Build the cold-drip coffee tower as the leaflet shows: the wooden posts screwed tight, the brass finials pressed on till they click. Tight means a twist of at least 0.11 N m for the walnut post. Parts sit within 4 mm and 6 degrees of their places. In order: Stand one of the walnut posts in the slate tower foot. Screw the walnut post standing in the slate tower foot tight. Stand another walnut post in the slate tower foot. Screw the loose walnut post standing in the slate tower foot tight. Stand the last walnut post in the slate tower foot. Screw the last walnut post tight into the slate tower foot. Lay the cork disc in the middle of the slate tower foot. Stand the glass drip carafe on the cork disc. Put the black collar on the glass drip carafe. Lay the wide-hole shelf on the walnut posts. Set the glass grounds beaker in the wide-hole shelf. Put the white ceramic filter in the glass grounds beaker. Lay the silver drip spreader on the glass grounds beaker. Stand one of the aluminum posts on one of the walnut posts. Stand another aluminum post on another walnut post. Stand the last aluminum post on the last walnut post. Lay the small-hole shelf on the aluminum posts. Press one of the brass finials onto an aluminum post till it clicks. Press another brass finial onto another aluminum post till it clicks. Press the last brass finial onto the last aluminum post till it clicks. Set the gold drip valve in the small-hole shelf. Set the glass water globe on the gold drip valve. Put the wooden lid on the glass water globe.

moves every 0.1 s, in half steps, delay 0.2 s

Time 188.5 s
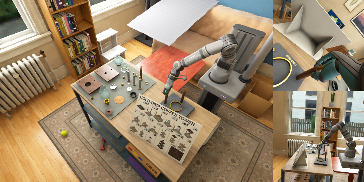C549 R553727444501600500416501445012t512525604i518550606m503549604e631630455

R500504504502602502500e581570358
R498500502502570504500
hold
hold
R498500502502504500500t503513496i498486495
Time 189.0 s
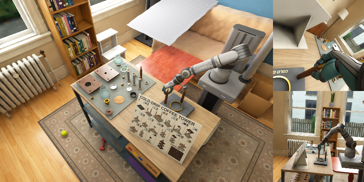C549 R553727444500600499400500507012t512526604i518552606m503549604e644638436

hold
hold
Ri500487496m501497499
hold
hold
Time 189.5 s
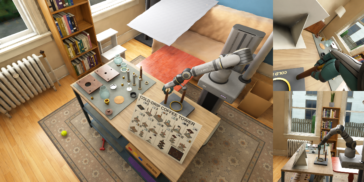C549 R553727444500600500400500509012t513526604i518552606m503549604e645640434

hold
Rt501514496i498486495
R500500502
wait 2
Rt501511497i499490496m500498499
Rt500504499i499497499m500499500
Rt500499500i500501500m500501500
Rt500499500i500501500
Rt500498500i500501500m500502500
Rt500498500i500502500m500503500
Rt500494500i500506499m500507500
Rt500493500i500509499m500509500
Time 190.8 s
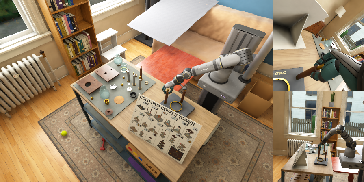C549 R553727445500600500400500509018t513523605i519554606m504551605e645640434

Rt500496500i499506499
hold
Rm500502501
hold
Rm500501500
R498502502
R498502502500496500500
R498506500500470500500
R500506500500440500500
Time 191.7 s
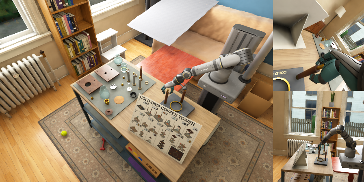C549 R553727445500600500400500509031t513517605i518562605m503561605e645640434

R498504500500412500500
R496498502500392502500
R496498498498380502500
R496498498498374502500
R498500498498372502500
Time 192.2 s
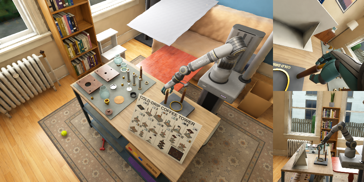C549 R553727445501600501407501463031t513517605i518562605m503561605e634631452

R500502500498370500500
R502504502498370500500
R504506502500370498500
R504506502500370498500
R504504502500370498500
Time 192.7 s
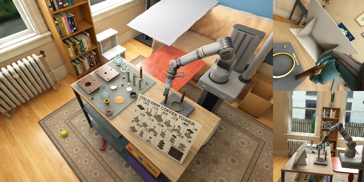C549 R552727444499600500469500405031t513517605i518562605m503561605e619638454

R502504502500372498500
R502504502500372498500
R502504502500390498500
R502504502500428498500
hold
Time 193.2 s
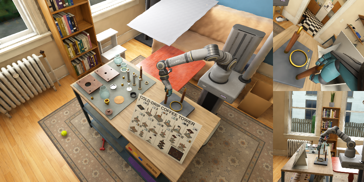C549 R553727444499600500554500416031t513517605i518562605m503561605e607652455

hold
hold
hold
hold
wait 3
R500502498
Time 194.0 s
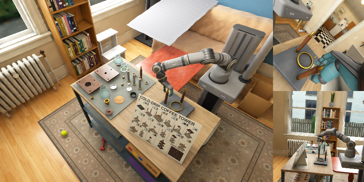C549 R553727444500600500572500430031t513517605i518562605m503561605e605654455

R500502498500498500500
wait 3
R500502498t500506500i500495500m500495500
hold
Ri500495500
Rt500505500i500495500m500495500
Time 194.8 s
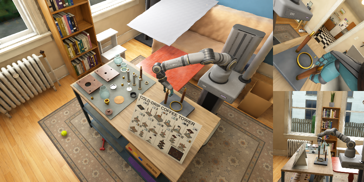C549 R553727444500600500572500431027t513520605i518559605m504559605e605655455

Rt500499500i500495500m500495500
R500504498500508500500t500499500i500495500m500495500
R500504498500546500500i500495500m500495500
R498502498500590500500i500495500m500495500
R498500500500626500500i500500499m500495500
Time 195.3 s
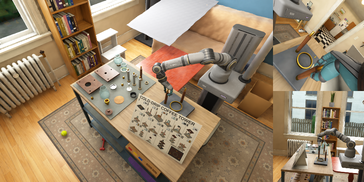C549 R553727444500600500571500430018t513522605i518552605m504552605e605654455

R498500502500644500500i500501500m500495500
R498502502500650500500t500503500i500498500m500500499
R500502504500650500500t500509498i500494499m500499499
R500502504500650500500t501514496i500490497m500498498
R502502504500650500500t502516495i499490496m500496498e597440489
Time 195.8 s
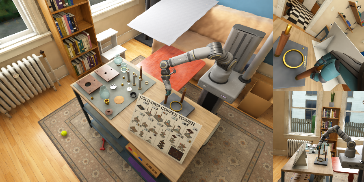C549 R553727443500600500493500400015t512521605i518551606m503547605e618639454

R502502502500650500500i499490496
R504502502500648500500t504514496i499489496m500495498
R504502502500636500500e576484466
R504506502500622500500e577526414
R502504500502602502500e581572366
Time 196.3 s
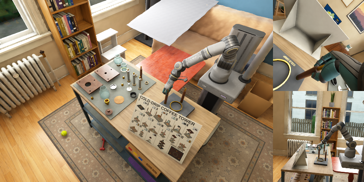C549 R553727444501600500411501454012t511525604i518551606m503548605e635631451

R500500498502570504500
hold
hold
Rt504511497i498485495m501496498
hold
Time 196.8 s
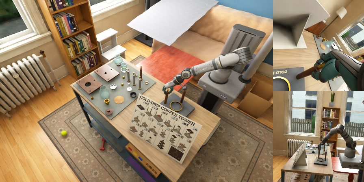C549 R553727445500600500400500509011t512526604i519552606m503547605e645640434

Ri498486495
R500500496t501506499i499494498m500498499
Rt499500500i501500500m499500500
Rt500499500i501501500m500501500
Rt500499500i500502500m500502500
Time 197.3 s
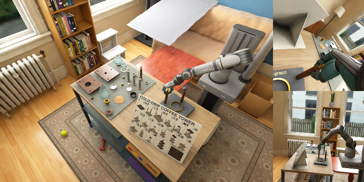C549 R553727445500600500400500510012t512525604i518552606m503547605e645640433

Rt500498500m500502500
R498502498t500497499i500503499m500503499
Rt501492500i500508499m500512499
Rt501494500i500507499m500514499
Rt501497500m501510500
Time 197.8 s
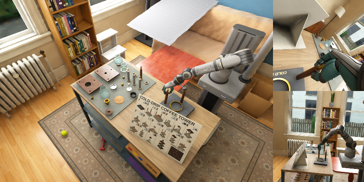C549 R553727444500600500400500509019t512522604i519556606m502551605e645641433

Ri499501500m501503501
Rm501499501
hold
R500506502500482500500
R500508502500452498500
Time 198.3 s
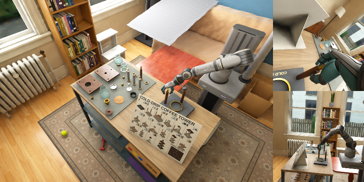C549 R553727444500600500400500509031t513518604i518561605m504562605e645641433

R500506502500424498500e437420629
R498500502500400500500
R496496500498384502500
R496496498498376504500
R496500498498372502500
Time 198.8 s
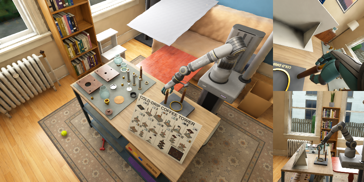C549 R553727444501600501408501462031t513518604i518561605m504561605e635630451

R500502498498370502500
R502504500498370500500
R502504502500370498500
R504506502500370498500
R504506502500372498500
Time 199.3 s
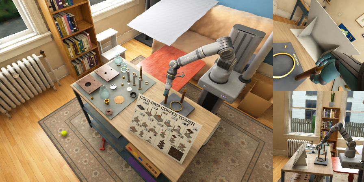C549 R553727443499600500470500405031t513518604i518561605m504561605e621637454

R504504502500372498500
R502504502500372498500
R502504502502380498500
R502504502500412498500
hold
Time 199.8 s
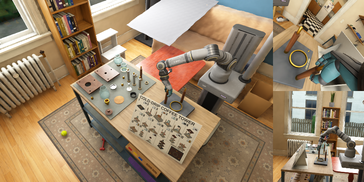C549 R553727444499600500555500416031t513518604i518561605m504561605e608650455

hold
hold
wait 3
R498502500t500504501i500495500m500495500
hold
Ri500494500m500495500
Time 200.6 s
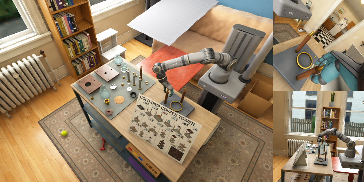C549 R553727444500600500571500430031t513518604i518561605m504561605e605654455

Rt500505500i500494500m500495500
Rt500505500i500494500m500495500
Rt500505500i500494500m500495500
Rt500500499i500494500m500495500
Ri500499500m500495500
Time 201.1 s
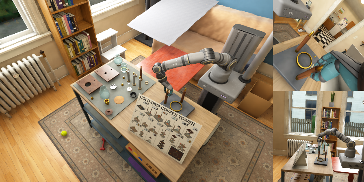C549 R553727444500600500571500430017t513523605i518553606m504553605e605654455

Rm500494500
Ri500500499m500494500
Rt501507499i500492498m500499499
Rt501512498i499489497m500498498
Rt501513497i499489497m500498497
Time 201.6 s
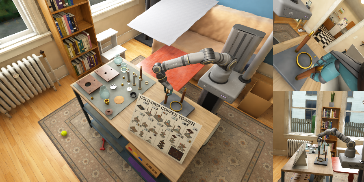C549 R553727444500600500571500430015t513522604i518552606m503547607e605654455

Rm500497498
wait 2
R498502502500524500500t501512497
R498502502500566500500
R498502502500610500500
R498502502500636500500t502514496i499487495m500496498
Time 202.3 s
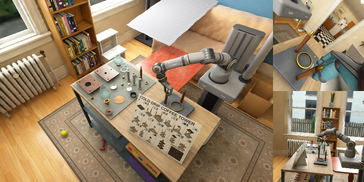C549 R553727444500600500568500426013t512524604i518550606m503548605e606652455

R498502502500648500500t502515496m500495498
R500502502500650500500t502516495i499486495
R500502504500650500500e593428489
R500502504500650500500m501496498
R500502504500648500500
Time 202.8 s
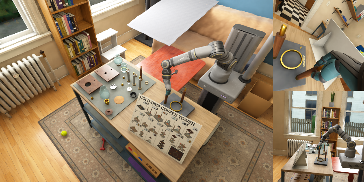C549 R553727444499600500482500402012t512524604i518550606m503547605e620637454

R502502504500648500500
R504504504500640498500
R504506504500626500500e571500448
R504508504502612500500e578550386
R502502502502586502500e577578366
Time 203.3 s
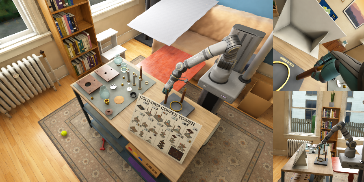C549 R553727444501600500407501462012t511525604i518551606m503549605e636630451

R502500500502554504500
Rt502513496
R500500500502508502500
hold
hold
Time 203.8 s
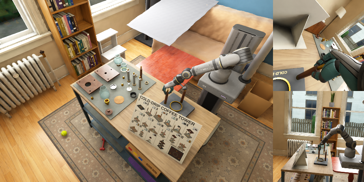C549 R553727444499600499400500509012t512526604i518552607m503549605e645640434

Rt503513496i499483493m500494497
R500502502500500500500
hold
Ri498485494
hold
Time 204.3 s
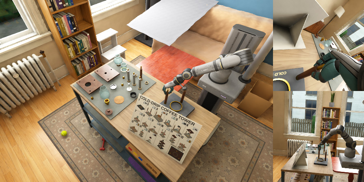C549 R553727444499600499401499510011t512525604i519551606m503548605e645640434

Rt503512496i498487495m501496498
Rt501505499i499494499m500498500
R502500500502496498500t500499500i501500500m500501500
Rt500499500i500501500
R500502498t500498500i500501499m500502499
Rt500497500i499501499m500502499
Rt500495500i500504499m500505500
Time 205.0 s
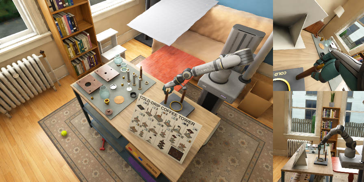C549 R553727445499600499400499510015t512524604i520554607m503549605e646640433

Rt500492500i499510499m500512500
Rt501495500i499508499
Rt501498500i498504499m500507500
Ri499500500m501502501
hold
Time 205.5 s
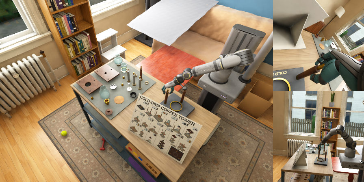C549 R553727444500600500400500509032t512517604i519562605m503561605e645641433

R500502502500498500500
R500506502500474498500i500499500
R500508502500444498500e446426611
R498506502500414498500e431422637
R496498500500398502500
R496494498498390504500
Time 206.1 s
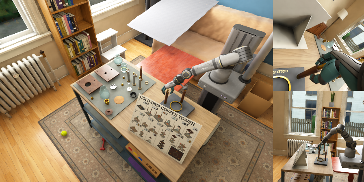C549 R554728444501600500400501493031t513518604i518561605m504562606e639633445

R496496496498386504500
R498500498498386502500
R500504500500386500500
R502506502500408498500
R502506502500442498500
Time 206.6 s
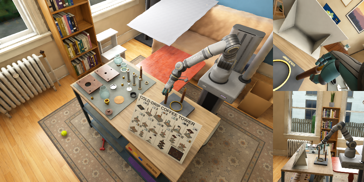C549 R553727444499600500431500427031t513518604i518561605m504562606e628633454

R502504502
hold
hold
hold
hold
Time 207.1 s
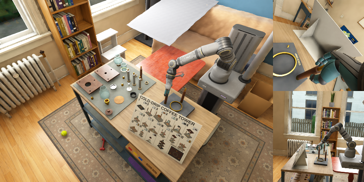C549 R553727444500600500459500409031t513518604i518561605m504562606e623636454

Rt500502501i500496500m500496500
Rt500504501i500495500m500494500
R498502500t500504500i500495500
Rt500506500i500495500m500494500
Rt500506500i500495500m500494500
Ri500495500m500494500
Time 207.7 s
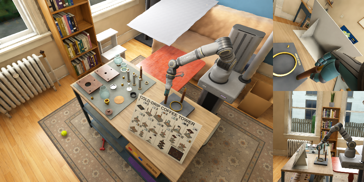C549 R553727444500600500459500409021t513522605i518556605m504555606e623636454

R500504500500498500500t500501500i500494500m500494500
Rt500503499i500498499m500499499
Rt501510497i499495498m500498498
Rt501517495i499492497m500496498
Rt501518494i499490496m500494497
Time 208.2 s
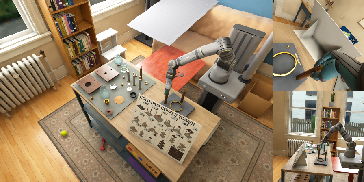C549 R553727444500600500460500409014t513525605i518552605m504551605e623636454

R498502500t501514496i500491497m500495498
Rt501511497i500493498m500496498
hold
R498502500500512500500
R498502500500550500500
R498502500500596500500
R498502502500630500500
R500504504500642500500t502514496i499492497
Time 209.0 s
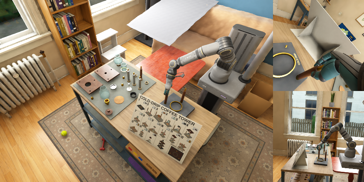C549 R553727444500600500442500418013t512525605i519551605m503550605e626634454

R502506504500636500500t504516495i499491497e574492456
R504508504500622500500t505517494i499490496m500496499e577534398
R500504502500602502500t507515495i498489496e581572362
R498500500500568504500i498487495
R498498498502538504500t508512496i498485494
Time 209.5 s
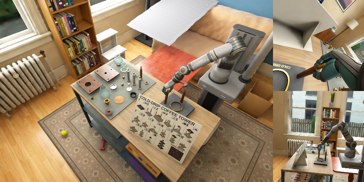C549 R553728445502600500400502492009t508529603i519554606m503548604e640634442

hold
hold
Rt510512496i499487496m500499499
hold
R500504500
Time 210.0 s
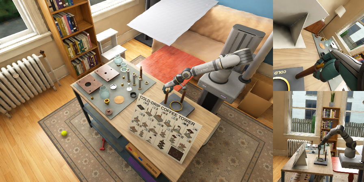C549 R553727445500600500400500509008t509529603i518553605m503546603e645641434

hold
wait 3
R500502496t505506498i499493498
R498500494t499500500i500499500
R498500492t500499500i500501500m500501500
Rt501499500i500502500m500502500
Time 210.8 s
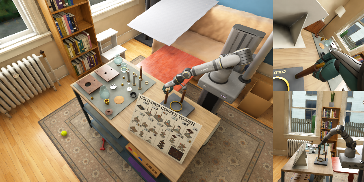C549 R553727445500600500400500509009t510528604i518553606m503546603e645640434

Rt502498500i500502500m500503500
Rt502498500i500503500m500503500
Rt502492500i500507500m500512501
Rt503489500m500516501
Rt502492500m500514501
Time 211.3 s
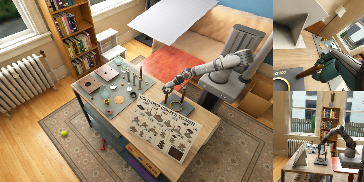C549 R553727444500600500400500509019t510523604i518558606m503552603e645641433

Rt501497500m500505501
hold
Rm500498501
Ri499500499
hold
R500504502500494500500
R500504502500482500500
R500504502500470500500
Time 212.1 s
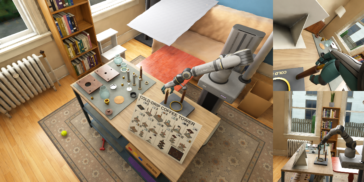C549 R553727444500600500400500509033t512516604i518562605m503562606e645641433

R498504502500462500500
R498506504486466499500
R498508508462478496500
R497510514438490493500
R495510516424496492500
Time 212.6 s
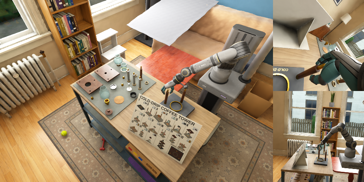C549 R553727445501600498401501490033t512516604i517562605m503562606e638632447

R495510514420498492500
R495510512418500492500
R497514512418500490500e411546523
R497516510416500490500e406558527
R498516508416500490500e404568533
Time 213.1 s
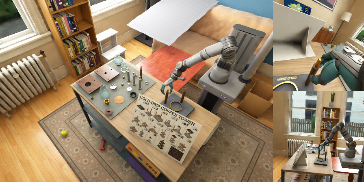C549 R553729445507587450401500486033t512516604i517562605m503562606e623635454

R498516506416500490500
R500516506417500488500
R500518504417500488500
R500516502430500490500
R500510502454500494500
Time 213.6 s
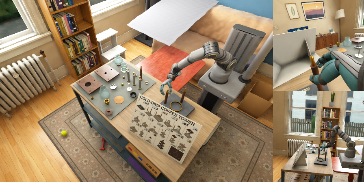C549 R553730445512546412401500486033t512516604i517562605m503562606e605650462

hold
hold
hold
hold
hold
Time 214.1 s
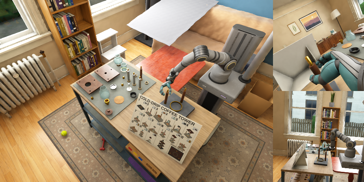C549 R553730445513522403401500486033t512516604i517562605m503562606e600657467

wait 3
R498502496t501504501i500496501m500494500
hold
Rt500504500i500496500m500494499
Rt500505500i500494500m500494500
Rt500505500i500493500m500495500
Rm500495500
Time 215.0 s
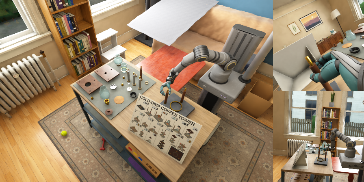C549 R553730445513522403401500486023t513521605i517557605m503555605e600657466

Rt500505500i500493500m500499500
R500504498500502500500t500501499i500496499m500499499
R502504498500516500500t501515495i500490496m500494497
R504504498500530500500t503528489i499482492m501490496
R506502500500542500500t504536482i499477488m501487494
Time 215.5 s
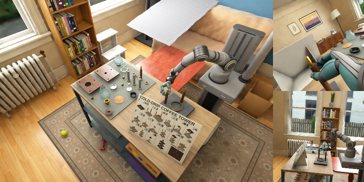C549 R552730445512522403401500488016t513524604i518551606m503552605e600657466

R506502502500546500500
R506502502500548500500m500487494
R506502502500546500500t505533483i499477488
R506504502500534500500
hold
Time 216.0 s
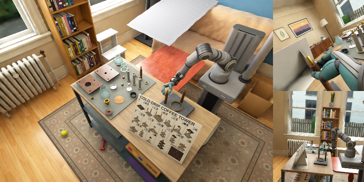C549 R553730444483522404402500517012t512527604i517550605m503552605e604651464

R502502506500508500500
hold
hold
hold
R500502502
hold
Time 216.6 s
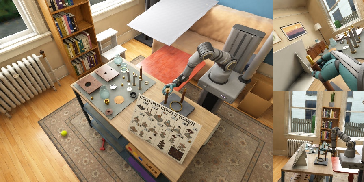C549 R553730444475522406403500526011t513527604i519550605m503552605e605650464

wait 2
Rt502520492i498486494m501491496
Rt500503499i500498499m500499499
Rt500499500i500501500m500501500
Rt500499500i501502500m500502500
Rt500498500i500502500m500502500
Rt500498500i500502500m500502500
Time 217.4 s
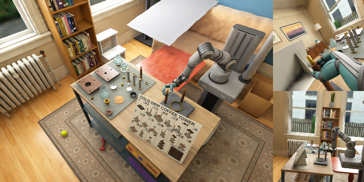C549 R553730444475522406403500526015t513525604i519551605m503553605e605650464

Rt500493500i500507500m500507500
Rt500491500i499510500m500508500
Rt500493500i499508500m501506500
Rt500497500i499504500
hold
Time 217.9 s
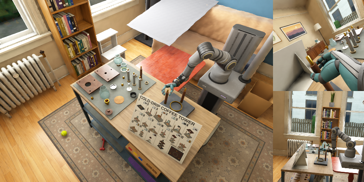C549 R553730444475522406403500526030t513518604i519560605m503561605e605650464

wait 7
R500502502
R500502504
R500502506
R500502504500496500500
R496502502500478500500
R492502500500456500500
